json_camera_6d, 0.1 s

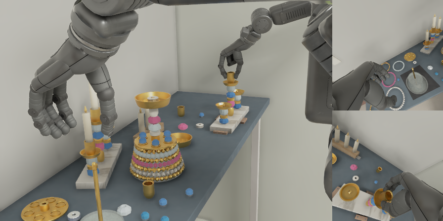R 238 -130 1421, 5 95 32, -83 -13 54, 21, tips 15 29 124, 24 65 125, 6 66 125, -10 41 57, -22 41 52. L -110 18 534, 13 87 48, 91 9 -40, 47, tips 15 -16 124, 21 -78 126, 4 -78 125, -12 -78 122, -27 -80 109. Base. Camera 518, -5 -95 -32
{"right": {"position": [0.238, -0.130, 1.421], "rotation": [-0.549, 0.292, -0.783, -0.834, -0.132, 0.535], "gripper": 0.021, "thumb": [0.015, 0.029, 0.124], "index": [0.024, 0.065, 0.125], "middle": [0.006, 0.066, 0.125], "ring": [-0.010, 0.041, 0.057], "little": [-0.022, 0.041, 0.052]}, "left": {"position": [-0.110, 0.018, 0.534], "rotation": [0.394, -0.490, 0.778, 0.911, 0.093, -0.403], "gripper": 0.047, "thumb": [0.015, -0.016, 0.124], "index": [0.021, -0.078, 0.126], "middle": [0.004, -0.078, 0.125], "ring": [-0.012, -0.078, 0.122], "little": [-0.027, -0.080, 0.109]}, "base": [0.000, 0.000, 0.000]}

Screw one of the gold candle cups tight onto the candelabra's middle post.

{"right": {"position": [0.237, -0.131, 1.422], "rotation": [-0.785, 0.234, -0.573, -0.617, -0.218, 0.756], "gripper": 0.007, "thumb": [0.017, 0.048, 0.118], "index": [0.022, 0.054, 0.122], "middle": [0.006, 0.056, 0.122], "ring": [-0.010, 0.041, 0.057], "little": [-0.021, 0.041, 0.052]}, "left": {"position": [-0.109, 0.018, 0.534], "rotation": [0.394, -0.491, 0.777, 0.910, 0.092, -0.403], "gripper": 0.048, "thumb": [0.015, -0.015, 0.124], "index": [0.021, -0.078, 0.126], "middle": [0.004, -0.078, 0.125], "ring": [-0.012, -0.078, 0.122], "little": [-0.027, -0.080, 0.109]}, "base": [0.000, 0.000, 0.000]}
